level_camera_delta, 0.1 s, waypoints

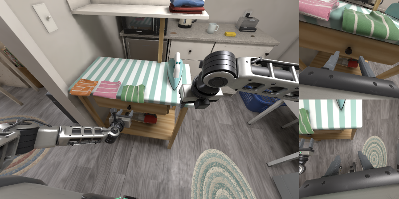R 156 338 270, 4 95 30, 100 -5 3, 54. L -145 579 405, 14 41 90, 99 0 -16, 60. Base. Head 9 49. Camera 1355, 0 75 66, 100 0 0

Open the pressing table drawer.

L503515529500500500494 B501500500 E500499
